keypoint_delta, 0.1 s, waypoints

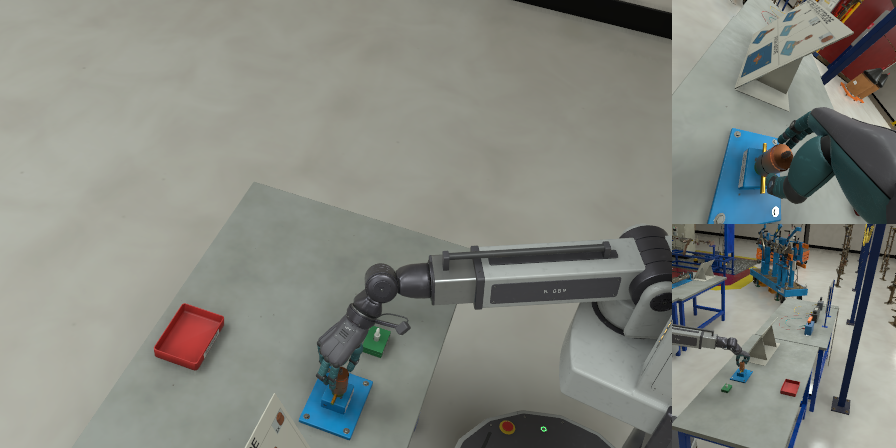R 125 1451 1032, 1 100 0, -73 1 -69, 46, tips 15 17 122, 24 78 123, 7 78 123, -8 30 76, -18 31 68. Camera 2378, 6 70 72, 100 -8 0

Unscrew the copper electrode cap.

R501500500509501471487499527t500500500i500500500m499500500r500500501l500501502
